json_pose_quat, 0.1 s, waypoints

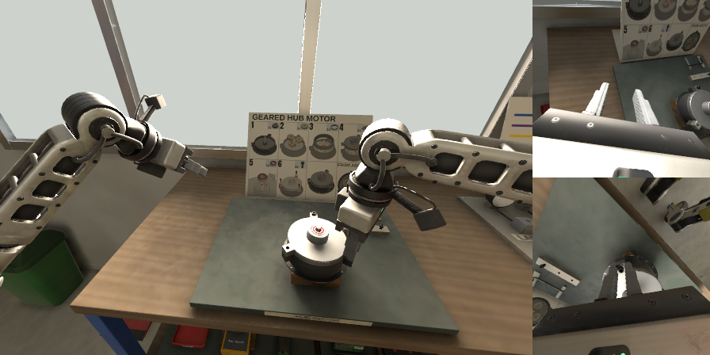R 420 -128 124, 0 0 -100, -81 59 0, 14. L 536 218 215, 65 -28 -71, -39 -92 0, 44. Base. Camera 130 9 442, 86 8 -51, 10 -100 0
{"right": {"position": [0.420, -0.128, 0.124], "rotation": [0.002, -0.455, 0.890, 0.002], "gripper": 0.014}, "left": {"position": [0.536, 0.218, 0.215], "rotation": [0.076, 0.905, -0.184, 0.376], "gripper": 0.044}, "base": [0.000, 0.000, 0.000]}

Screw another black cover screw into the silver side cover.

{"right": {"rotation": [0.002, -0.460, 0.888, 0.000], "gripper": 0.000}, "left": {"position": [0.535, 0.218, 0.214], "rotation": [0.075, 0.905, -0.186, 0.376]}}
